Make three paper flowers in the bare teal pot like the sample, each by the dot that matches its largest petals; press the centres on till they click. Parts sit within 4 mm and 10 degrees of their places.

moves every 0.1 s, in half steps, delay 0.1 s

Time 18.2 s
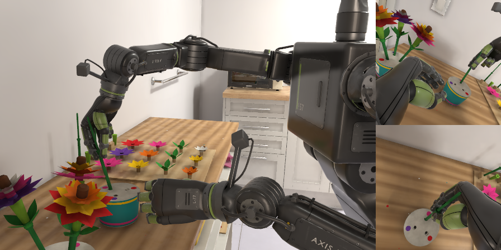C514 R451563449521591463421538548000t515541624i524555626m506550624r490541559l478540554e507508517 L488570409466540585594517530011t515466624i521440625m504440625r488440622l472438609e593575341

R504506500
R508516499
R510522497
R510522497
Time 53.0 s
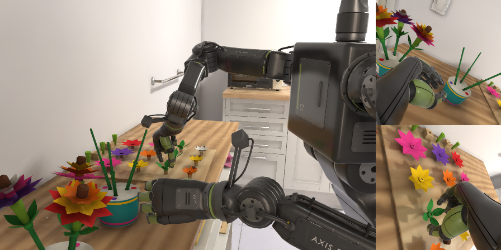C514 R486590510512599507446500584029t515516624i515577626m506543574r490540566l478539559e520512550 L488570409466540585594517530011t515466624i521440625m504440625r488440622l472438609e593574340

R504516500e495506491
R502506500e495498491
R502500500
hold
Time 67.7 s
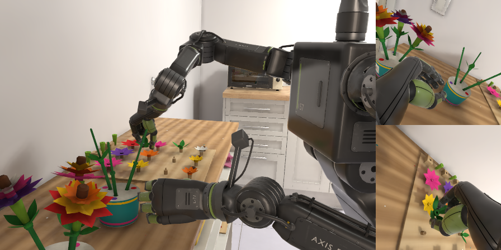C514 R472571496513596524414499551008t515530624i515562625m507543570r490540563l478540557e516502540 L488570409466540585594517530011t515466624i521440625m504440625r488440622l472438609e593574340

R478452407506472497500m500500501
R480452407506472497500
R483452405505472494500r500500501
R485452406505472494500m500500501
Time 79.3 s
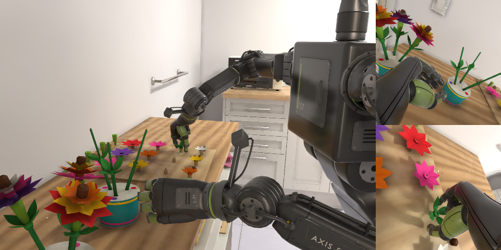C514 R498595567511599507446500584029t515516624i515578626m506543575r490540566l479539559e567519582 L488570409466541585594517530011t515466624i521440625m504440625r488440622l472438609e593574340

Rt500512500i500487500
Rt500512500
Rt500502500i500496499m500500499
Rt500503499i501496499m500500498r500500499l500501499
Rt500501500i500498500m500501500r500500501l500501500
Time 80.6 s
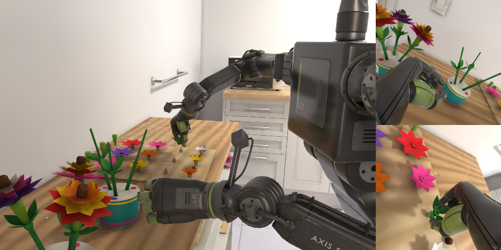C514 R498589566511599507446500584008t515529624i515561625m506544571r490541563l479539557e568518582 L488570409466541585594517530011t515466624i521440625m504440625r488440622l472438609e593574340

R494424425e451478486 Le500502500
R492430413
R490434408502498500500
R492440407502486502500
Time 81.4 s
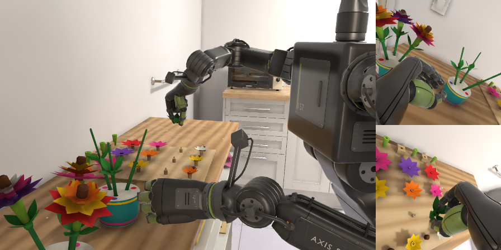C514 R494561531504599510432496574009t515529624i516561625m506544570r490541563l479539557e547509574 L488570409466540585594517530011t515466624i521440625m504440625r488440622l472438609e593574340

R492454407501464512500
R491456404499464512500e453464456
R491458402499464512500
R491460404501464512500
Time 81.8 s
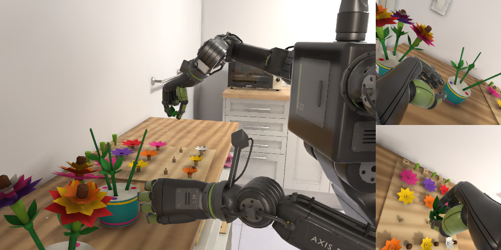C514 R492551510493599510416488553009t515529624i516561625m506544570r490541563l479539557e537503566 L488570409466540585594517530011t515466624i521440625m504440625r488440622l472438609e593574340

R491464404501464512500
R489466404501464512500t500502500
R489468402501464512500
R487472402501464512500
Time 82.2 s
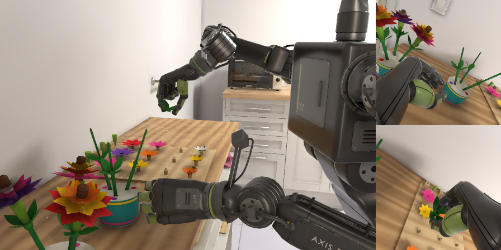C514 R489543489481598508406480529008t515529624i516561625m506544570r490541563l479539557e527497555 L488570409466540585594517530011t515466624i521440625m504440625r488440622l472438609e593574340

R487478402499462512500i500499500
R485486402499462512500
R483494403499464512500
R481508419501470510500e475504455
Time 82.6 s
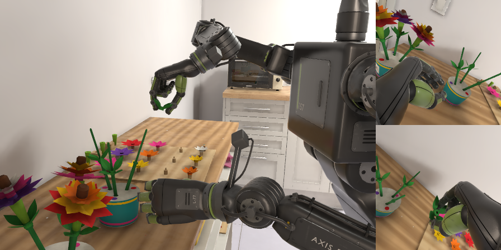C514 R485539467472596502404472502008t515529624i515561625m506544570r490541563l479539557e519494542 L488570409466540585594517530011t515466624i521440625m504440625r488440622l472438609e593574340

R480520441499476508500t500501500i500499500e483510470
R486524464499482506500m500500501
R492524485499486506500
R496518498r500500501l500500501
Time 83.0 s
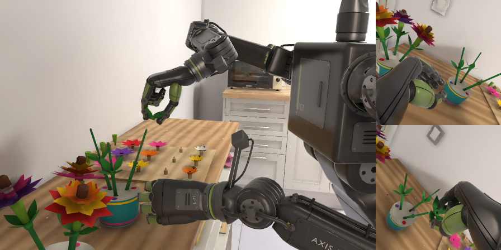C514 R481542452466594497407466484009t515529624i515562625m506544570r490541563l479539557e515496535 L488570409466540585594517530011t515466624i521440625m504440625r488440622l472438609e593574340

R500506502t500501500i500499500m500500501
R502500502498500500500
Rt501500500
Rm500500501
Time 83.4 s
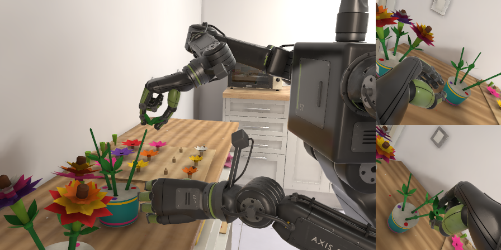C514 R480544452465593495408464481009t515529624i515562625m506543572r491541564l479539558e514498535 L488570409466540585594517530011t515466624i521440625m504440625r488440622l472438609e593574340

R498500504498498498500i500499500
R491502505498498496500t499501500r500499501
R491504505498500496500
R498504502
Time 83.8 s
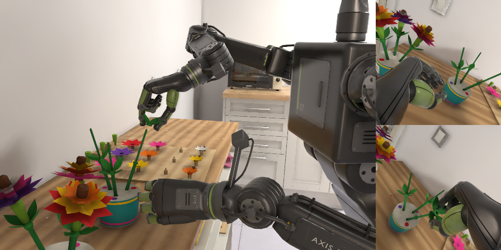C514 R479545452466594494408466480009t516528624i515562626m507543572r491541564l479539558e515498536 L488570409466540585594517530011t515466624i521440625m504440625r488440622l472438609e593574340

R500504500
R500504500t501500500
R500504500
R500506500
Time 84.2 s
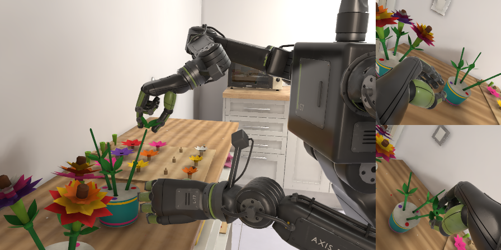C514 R478546452467594494408467481009t515528625i515562626m507543573r491540565l479539558e514499536 L488570409466540585594517530011t515466624i521440625m504440625r488440622l472438609e593574340

R500510500t500501500
R498512500
R494520497
R492528497
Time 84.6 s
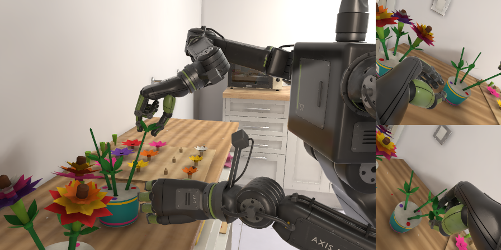C514 R477549451467594494408467481010t516528625i515562626m507543573r491540565l479539558e514501536 L488570409466540585594517530011t515466624i521440625m504440625r488440622l472438609e593574340

R489540495
R485550492
R485546492
R489536493t499502500i500498500
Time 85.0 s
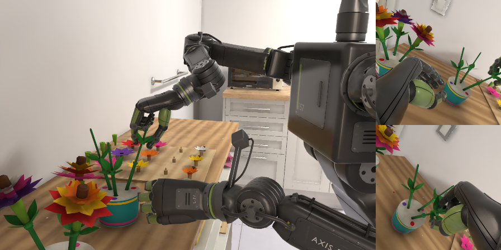C514 R474557450467594494408467481009t516528625i515562626m507543573r491540565l479539558e512506533 L488570409466540585594517530011t515466624i521440625m504440625r488440622l472438609e593574340

R494526495i500499500
R496518498i500502500
R498510500t500502499i500498499
R500502500t500500499i500502499
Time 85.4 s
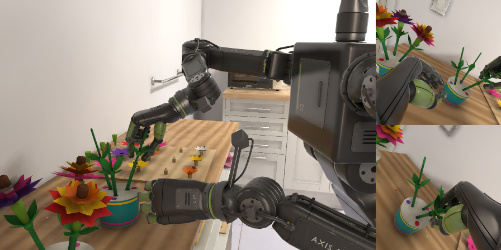C514 R472564449467594494408467481007t515530625i515561626m507543572r491540565l479539558e511510532 L488570409466540585594517530011t515466624i521440625m504440625r488440622l472438609e593574340

Ri500502500
hold
Rt500501500
Rt500502500i500499500r499500499
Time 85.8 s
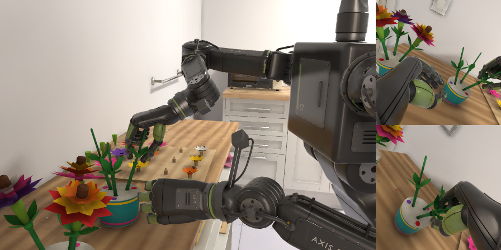C514 R472564448467594494408467481008t515530624i516563625m507543573r491540565l479539558e511510531 L488570409466540585594517530011t515466624i521440625m504440625r488440622l472438609e593574340

Rt500501500m500500499
R504498504
Rt500501500i500496500
hold
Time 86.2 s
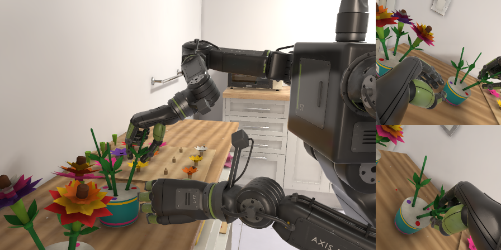C514 R472564449467594494408467481007t515531624i516562625m507543572r490540564l479539558e511510532 L488570409466540585594517530011t515466624i521440625m504440625r488440622l472438609e593574340

hold
Rm500500501
Ri500499500
Rt500501500i500499500m500501500
Rt500498500i500502500m500500499
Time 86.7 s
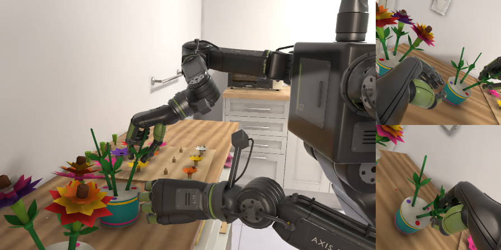C514 R472564449467594494408467481006t515531624i516560626m507543572r490540564l479539558e511510532 L488570409466540585594517530011t515466624i521440625m504440625r488440622l472438609e593574340

Rt500496500i500504500
Rt500493500i500509500
Rt500486500i500518499m500500501r500500501l500500501
Rt500490500i500513499m500500502
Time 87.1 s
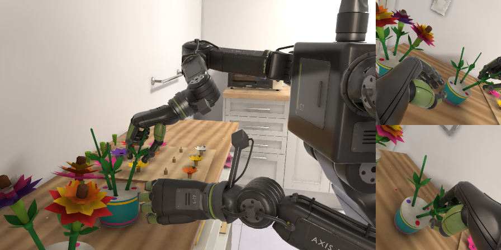C514 R472564449467594494408467481012t515527624i516565626m507543572r490540564l479539558e511510532 L488570409466540585594517530011t515466624i521440625m504440625r488440622l472438609e593574340

Rr500500502
Rt500498500i499500500m500500502
Rl500500501
R504494502
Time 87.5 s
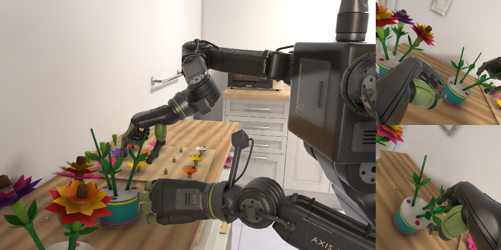C514 R472564449467594494408467481028t515517624i515577625m507543574r490540566l478539559e511510532 L488570409466540585594517530011t515466624i521440625m504440625r488440622l472438609e593574340

R507478505
R515460510
R523440513
R524430515
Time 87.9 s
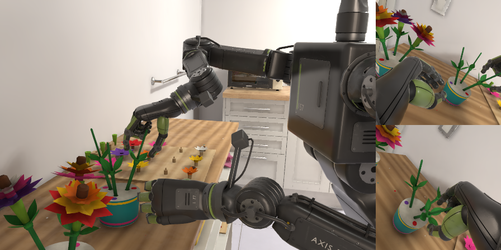C514 R474559450467594494408467481029t515516624i515577625m507543574r490540566l478539560e511508533 L488570409466540585594517530011t515466624i521440625m504440625r488440622l472438609e593574340

R522436515
R517452512
R509474507
hold
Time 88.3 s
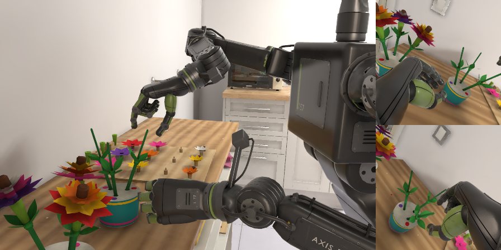C514 R478547452467594494408466481029t515516624i515577625m507543574r490540566l478539560e514500536 L488570409466540585594517530011t515466624i521440625m504440625r488440622l472438609e593574340

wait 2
Ri500501500
Rt500496501i501506501m499500506
Rt500486501i504516501m498506525
Rt500477500i506520500m498530544
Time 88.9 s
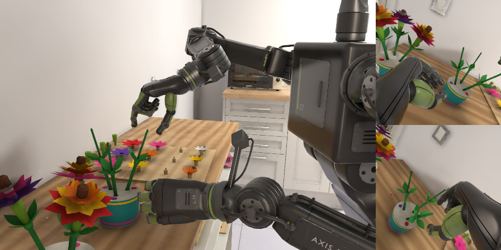C514 R478547452467594494408467481030t515516624i515579626m506543576r490540566l478539560e514500536 L488570409466540585594517530011t515466624i521440625m504440625r488440622l472438609e593574340

Rt500477498i506521498m497552541
Ri505514498m499550524
Rm503532505
Rm503516500
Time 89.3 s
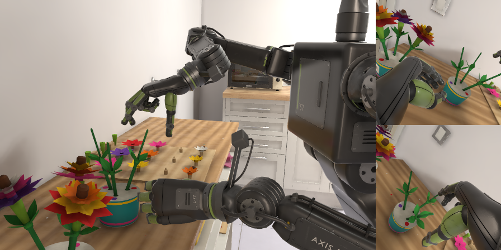C514 R478547452467594494408467481092t515490624i522604625m503590625r490540566l478539560e514500536 L488570409466540585594517530011t515466624i521440625m504440625r488440622l472438609e593574340

Ri501500500
Rt500499500m501504500
R500496504t500512501i500492501m500491500
R492488515500502498500t500511501i500488501m500488500
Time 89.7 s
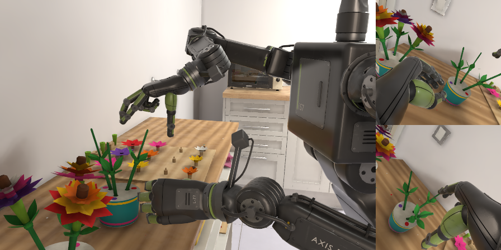C514 R478547452467594494408467481096t515488623i524606624m506606625r490540566l478539560e514500536 L488570409466540585594517530011t515466624i521440625m504440625r488440622l472438609e593574340

R480484532498504496500t500513501i500487501m500488500
R463492556499506494500i500488500m500488500
R449504575501508492500i500488500m500488500
R440514586501510490500i500489500m500488500
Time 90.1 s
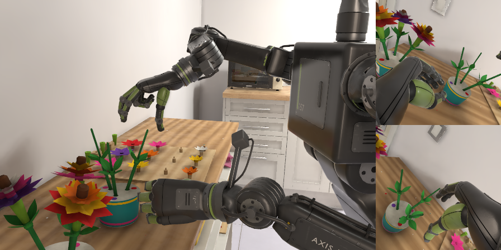C514 R473545458470595495406469483073t515502626i523590626m506591625r490540566l478539560e517500542 L488570409466540585594517530011t515466624i521440625m504440625r488440622l472438609e593574340

R438520590499510490500t500502498i500489500m500488500
R438524590499510490500t500508499i500490500m500490500
R438526588499510490500t500511500i500495500m500495500e524512535
R438528588499510492500t500512500i500497500m500497500
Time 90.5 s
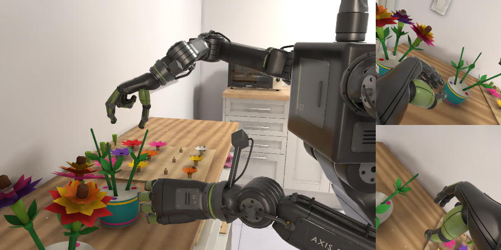C514 R460550477477597497403477490054t515507624i523576626m506575626r490540566l478539560e524504553 L488570409466540585594517530011t515466624i521440625m504440625r488440622l472438609e593574340

R438530588501510492500t500501500i500498500
R438536586501510490500t500501500i500497500m500497500r500501498l501500499
R438534586499510492500t500504500i500499500m501500500r500501500l501500500
R440536584499510492500
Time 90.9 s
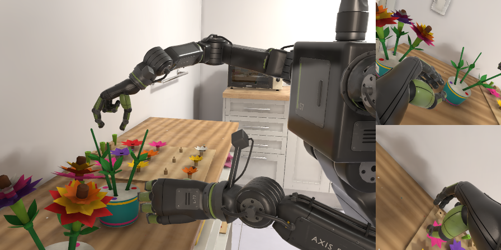C514 R446557496484599498401484497043t515514624i523572626m506572626r490540566l478539559e527507557 L488570409466540585594517530011t515466624i521440625m504440625r488440622l472438609e593574340

R442536582501510492500t500506500i500501500m500501500r500500501
R443540580501510490500t500503500
R443544580501510490500
R445548578501510492500
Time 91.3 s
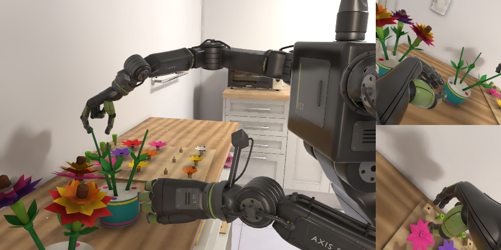C514 R433565514492600499400492504037t515520625i523572626m506573626r490541566l479539560e525511556 L488570409466540585594517530011t515466624i521440625m504440625r488440622l472438609e593574340

R450548569501508494500
R462544552501508494500
R476538536500506496500
R488530519500504498500
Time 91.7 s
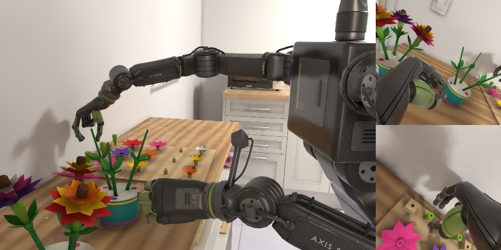C514 R423576529499600500401499511037t515521625i523572626m506573626r490541566l479539560e520517550 L488570409466541585594517530011t515466624i521440625m504440625r488440622l472438609e593574340

R495522507
R500510502
hold
hold
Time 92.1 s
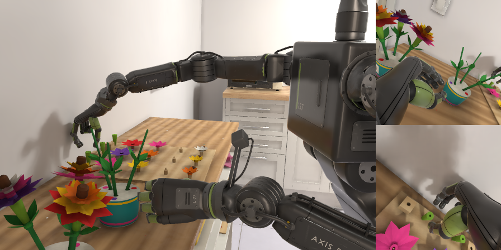C514 R421582532500600499401500513037t515521625i523572626m506573626r490541566l479539560e518520548 L488570409466540585594517530011t515466624i521440625m504440625r488440622l472438609e593574340

hold
hold
R502496498
hold
R502496498
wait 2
R502510500500502498500
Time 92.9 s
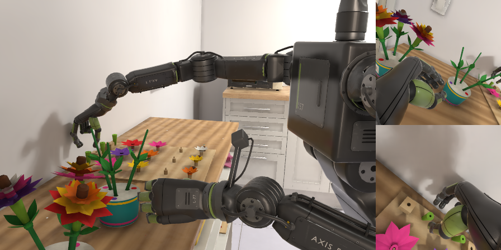C514 R420582532500600500401500513037t515521625i523572626m506573626r490541566l479539560e518520548 L488570409466540585594517530011t515466624i521440625m504440625r488440622l472438609e593574340

R504522500
R504530500
R502530502
R502526500
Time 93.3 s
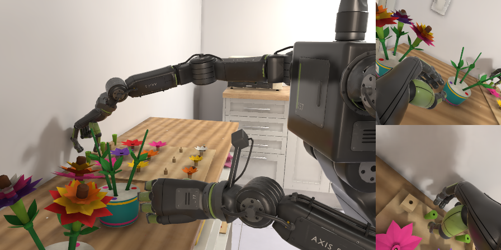C514 R421587532501600500401501513037t515521625i523572626m506573626r490541566l479539560e518522546 L488570409466540585594517530011t515466624i521440625m504440625r488440622l472438609e593574340

R504516498
R504508498
hold
hold
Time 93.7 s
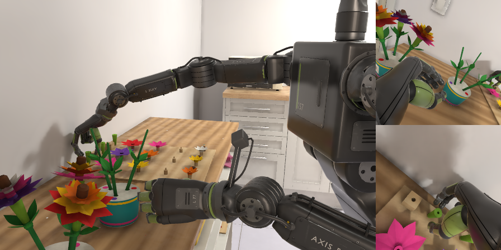C514 R421590532501600500401501513037t515521625i523572626m506573626r490541566l479539560e518524546 L488570409466540585594517530011t515466624i521440625m504440625r488440622l472438609e593574340

hold
Rt500505500i500494500m500494500
hold
Rt500505500i500494500m500494500
Rt500505500i500494500m500494500
Rt500505500i500494500m500494500
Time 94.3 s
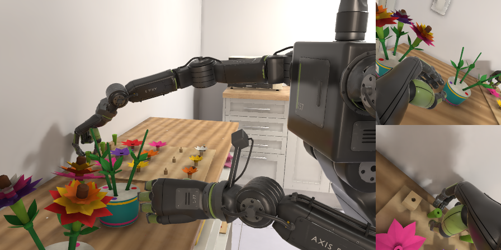C514 R421590532501600500401501513026t515526625i523567626m506567626r490541566l479539560e517524546 L488570409466540585594517530011t515466624i521440625m504440625r488440622l472438609e593574340

Rt500505500i500494500m500494500
Rt500505500i500494500m500494500
Rt500505500i500494500m500494500
Rt500503500m500494500
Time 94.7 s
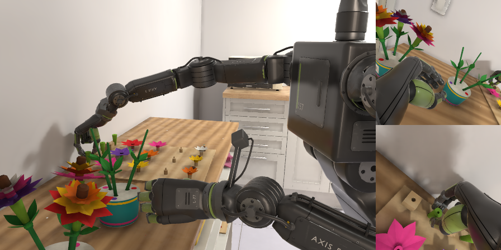C514 R421590532501600500401501513013t515531625i524560626m506559626r490541566l479539560e517524546 L488570409466540585594517530011t515466624i521440625m504440625r488440622l472438609e593574340

Rt500503499i500497499m500498499
Rt500508498i499496498m500498498r500500498l500500499
Rt501511496i499495497m500497497r500500497l500500497
R502488500t501511497i499495498m500496498
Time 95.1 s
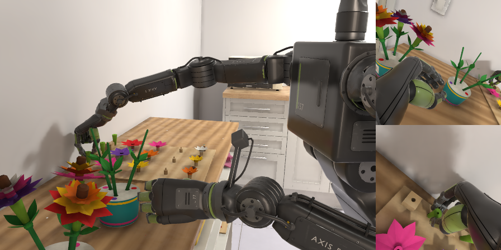C514 R421590532500600500401501513011t515531625i524557626m506557626r490540566l479539559e517524546 L488570409466540585594517530011t515466624i521440625m504440625r488440622l472438609e593574340

R502472500i499494498m500495498r500500497l501500497
R503454492r500500497
R506440481498500498500l501501498
R510430463497500494500t501507498i499495499m499497499r500500497l500500498
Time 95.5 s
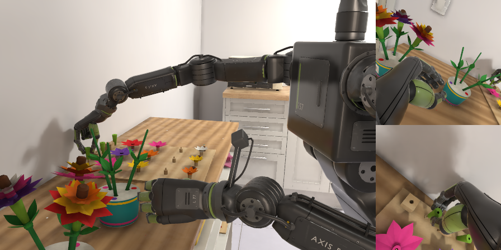C514 R421585531500600500401501513009t515533624i524557625m507557625r490540562l479540556e518522546 L488570409466540585594517530011t515466624i521440625m504440625r488440622l472438609e593574340

R515426441495500491500l500500498
R517426423495500489500t501508498r500501498l500501498
R517428417495500489500e483456468
R518432415493500489500t501509498m500496498
